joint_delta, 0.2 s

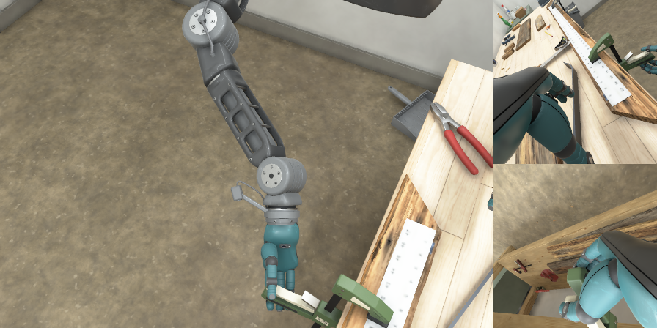R joints 64 3 -84 59 -159 35 62, 734 116 794, 91 41 7, 2 11 -99, 32, tips 15 19 124, 20 64 123, 4 68 123, -12 69 120. L joints -5 106 20 121 89 -64 40, 488 365 1039, 0 0 -100, -100 0 0, 96, tips 15 12 123, 21 -106 124, 4 -106 125, -13 -107 122. Torso joints 227. Camera 1029 221 1630, -52 -28 -81, -47 88 0

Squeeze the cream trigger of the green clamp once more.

R471500485487462483534483t504538486i500488496m501496498r500497500 L509491495507497491501500 T499
